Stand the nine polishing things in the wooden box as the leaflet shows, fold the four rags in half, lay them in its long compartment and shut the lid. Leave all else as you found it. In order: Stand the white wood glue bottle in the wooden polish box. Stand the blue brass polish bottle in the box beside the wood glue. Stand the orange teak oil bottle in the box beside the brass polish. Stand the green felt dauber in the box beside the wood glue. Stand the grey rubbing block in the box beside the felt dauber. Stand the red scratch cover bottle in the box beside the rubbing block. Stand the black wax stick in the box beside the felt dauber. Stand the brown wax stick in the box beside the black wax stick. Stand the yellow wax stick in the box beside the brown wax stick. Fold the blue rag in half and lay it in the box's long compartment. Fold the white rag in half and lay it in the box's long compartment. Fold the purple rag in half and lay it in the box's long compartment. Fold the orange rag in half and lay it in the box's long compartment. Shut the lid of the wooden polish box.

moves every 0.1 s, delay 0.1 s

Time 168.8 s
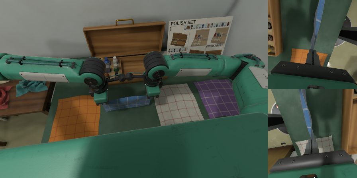C558 R518621319500600500486500599003e609582329 L469621312500600499514499401002e376558308 E492558

hold
hold
hold
hold
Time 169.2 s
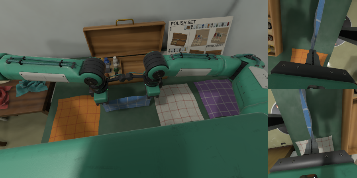C558 R518621319500600500486500599003e609582329 L469621312500600499514499401002e376558308 E492558

hold
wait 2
R501499501 L502499501
R503499503 L504499503
R507499506 L506499506
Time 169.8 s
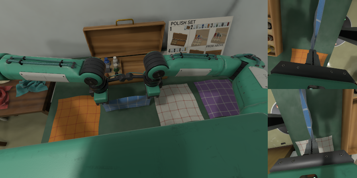C558 R518621319500600500486500599003e609582329 L469621312500600499514499401002e376559308 E492558

R510499509 L509499509
R512499512 L512499513
R514499515 L514499515501499500500
R515499517 L515500516
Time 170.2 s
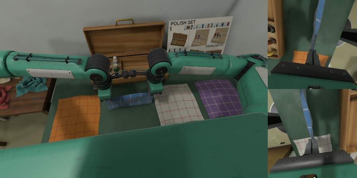C558 R523621324500600500486500599003e616580326 L474621318500600499514499401002e382559312 E492558

R515499517 L515500517
R515499516 L515499517
R515499516 L515499516
R515499517 L515499516
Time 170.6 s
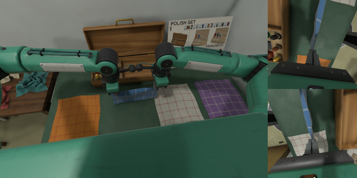C558 R530621332500600500486500599003e622577322 L480621325500600500514500401002e389559316 E492558

R515499517 L515499517
R515499516 L515499517
R515499517 L515499517
R515499517e509493494 L514499517
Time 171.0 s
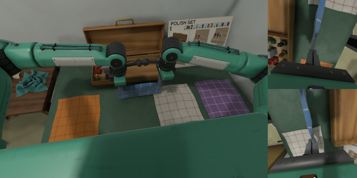C558 R536621339500600500486500599003e626575319 L486621332500600500514500401002e394559319 E492558

R515499517e508492495 L514499517501500500500
R513499517 L513500517
R512500518 L512500518
R510500520 L510500520e513498505
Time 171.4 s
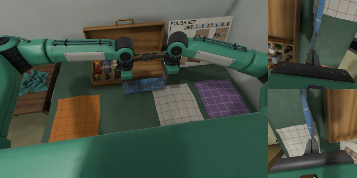C558 R543621348500600500486500599003e630572316 L494621341500600500514500401002e403559323 E492558

R508500521 L507501521e513496505
R505500521 L505501522e512500504
R502501521 L502501522e510502503
R499502522 L499502522
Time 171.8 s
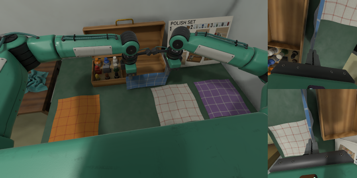C558 R546622358500600500486500599003e629572317 L497622351500600500514500401002e408559325 E492558

R498503522 L497503521
R497503522 L496504521
R496504521 L496505521
R496506520 L496506521
